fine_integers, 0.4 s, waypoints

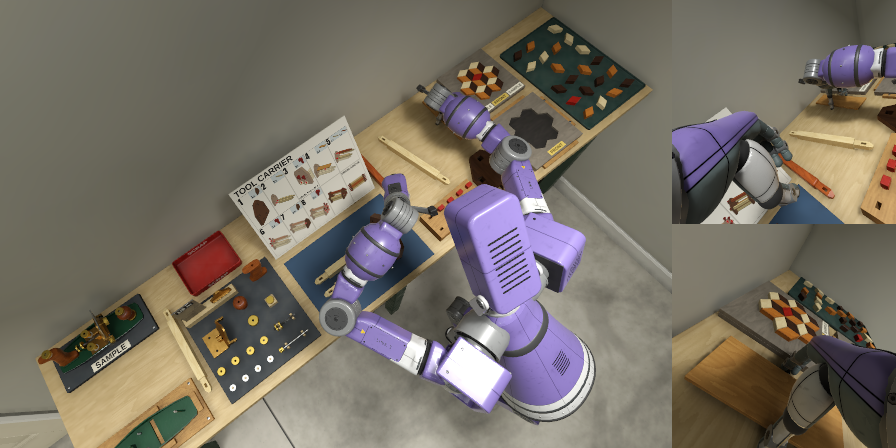R 554 -579 15, 0 0 -100, -28 -96 0, 91, tips 15 -7 125, 24 99 127, 6 101 125, -10 41 66. L 465 -122 223, 0 -20 -98, -73 67 -14, 30, tips 15 -24 124, 24 -69 125, 6 -70 125, -10 -40 67. Base. Camera 223 355 1349, 28 -24 -93, -79 -61 -8
55447,-57892,1510,-31082,4424,-73,9128,1453,-655,12458,2361,9862,12652,584,10084,12545,-991,4069,6559,46540,-12155,22261,12068,-28020,2894,3011,1521,-2428,12406,2395,-6920,12500,618,-6958,12517,-973,-3998,6652,0,0,0

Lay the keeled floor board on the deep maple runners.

55445,-57907,1540,-31082,4422,-71,5679,1903,2993,12520,2405,8382,12895,274,8290,12610,-989,4057,6505,46539,-12163,22262,12066,-28021,2895,3008,1505,-2429,12401,2368,-6936,12519,620,-6963,12514,-975,-3994,6658,-3,26,0
